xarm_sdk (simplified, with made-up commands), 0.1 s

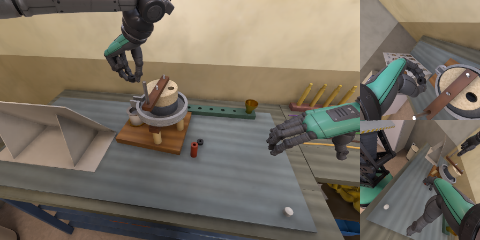R 385 -246 215, -1 0 -100, -1 100 0, 96, tips 15 -27 114, 21 120 115, 4 120 116, -13 121 113, -28 117 92. L 549 219 301, 0 0 -100, -34 -94 0, 19, tips 15 -28 124, 24 -61 126, 6 -62 125, -10 -43 56, -22 -42 51. Base. Head 8 38. Camera 126 11 538, 72 11 -68, 14 -99 -1
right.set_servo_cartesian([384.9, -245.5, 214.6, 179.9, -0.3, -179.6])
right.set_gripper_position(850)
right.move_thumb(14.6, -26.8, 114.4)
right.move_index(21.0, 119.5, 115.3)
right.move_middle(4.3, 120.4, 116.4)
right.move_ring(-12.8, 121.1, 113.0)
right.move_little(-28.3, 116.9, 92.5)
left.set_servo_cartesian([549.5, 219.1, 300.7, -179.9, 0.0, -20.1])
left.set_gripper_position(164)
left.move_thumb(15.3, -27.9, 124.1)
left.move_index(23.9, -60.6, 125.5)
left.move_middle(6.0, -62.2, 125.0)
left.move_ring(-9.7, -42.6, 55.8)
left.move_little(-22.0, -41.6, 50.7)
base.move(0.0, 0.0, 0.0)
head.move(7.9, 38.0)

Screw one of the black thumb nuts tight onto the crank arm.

right.set_servo_cartesian([383.6, -244.6, 215.6, 180.0, -0.3, -179.6])
right.move_thumb(14.6, -27.6, 113.8)
right.move_index(21.1, 120.0, 115.3)
right.move_middle(4.3, 120.8, 116.1)
right.move_ring(-12.9, 121.3, 112.9)
right.move_little(-28.5, 117.5, 92.2)
left.set_servo_cartesian([547.8, 220.0, 301.4, -179.9, 0.0, -20.1])
left.set_gripper_position(35)
left.move_thumb(16.4, -39.2, 121.8)
left.move_index(22.9, -55.3, 124.0)
left.move_middle(6.4, -55.9, 122.3)
left.move_ring(-9.8, -42.8, 55.5)
left.move_little(-21.7, -41.7, 50.7)
base.move(20.3, -10.6, 0.0)
head.move(7.8, 37.9)
